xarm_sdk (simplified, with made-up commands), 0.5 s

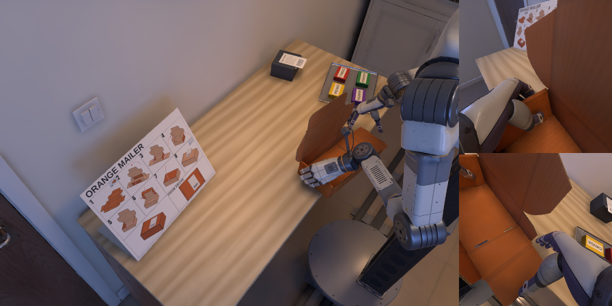R 245 -187 53, -29 11 -95, 94 25 -25, 96, tips 15 -13 123, 21 106 124, 4 106 125, -13 107 121, -28 102 104. L 310 133 42, 50 -12 -86, -39 -91 -10, 22, tips 16 -29 123, 21 -66 125, 4 -66 124, -12 -63 122, -27 -65 110. Base. Camera 54 896 1103, 40 -48 -78, -77 -64 0
right.set_servo_cartesian([244.8, -186.6, 53.4, -165.1, -10.0, 102.1])
right.set_gripper_position(850)
right.move_thumb(15.1, -12.5, 122.9)
right.move_index(21.0, 106.1, 124.1)
right.move_middle(3.9, 106.5, 124.8)
right.move_ring(-12.6, 107.0, 121.3)
right.move_little(-27.8, 101.6, 103.8)
left.set_servo_cartesian([309.9, 132.7, 41.7, -173.0, -30.0, -26.9])
left.set_gripper_position(195)
left.move_thumb(15.9, -29.4, 123.3)
left.move_index(21.1, -66.3, 125.0)
left.move_middle(3.9, -66.4, 124.2)
left.move_ring(-12.3, -63.2, 121.6)
left.move_little(-27.1, -64.9, 109.6)
base.move(0.0, 0.0, 0.0)

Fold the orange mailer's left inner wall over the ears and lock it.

right.set_servo_cartesian([233.2, -184.9, 42.7, -165.2, -9.8, 100.4])
right.move_thumb(15.2, -12.4, 122.9)
right.move_index(21.2, 106.8, 123.6)
right.move_ring(-12.5, 107.3, 121.0)
right.move_little(-28.4, 104.1, 102.2)
left.set_servo_cartesian([310.1, 131.6, 34.9, -164.2, -29.0, -35.5])
left.set_gripper_position(28)
left.move_thumb(16.7, -49.7, 116.6)
left.move_index(20.2, -51.6, 119.9)
left.move_middle(3.8, -61.4, 122.4)
left.move_ring(-12.3, -63.1, 121.6)
left.move_little(-27.0, -64.8, 109.6)
base.move(0.0, -0.1, 0.0)
